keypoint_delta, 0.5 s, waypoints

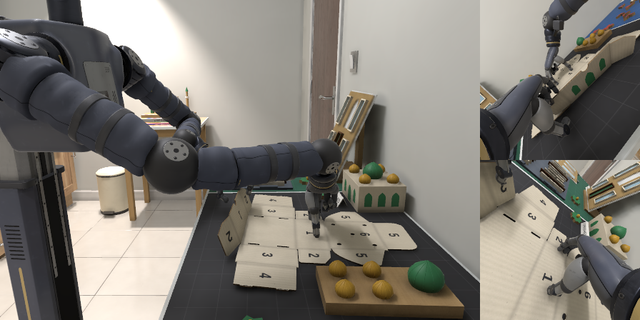R 177 362 800, 2 100 1, 20 -1 98, 81, tips 11 -5 123, 23 90 126, 6 92 124, -10 41 65, -21 39 59. L -13 325 889, 36 92 -18, -82 40 40, 39, tips 15 -10 115, 15 -84 116, 6 -43 74, -10 -40 66, -21 -39 60. Base. Camera 378, 0 24 97, 100 2 0

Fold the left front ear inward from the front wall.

R499517498496499503495502494t504505502i500503500m500499501r500500499l500500500 L532486437510498503508500523i500500500m500500500r500500500l500500501 B500500500
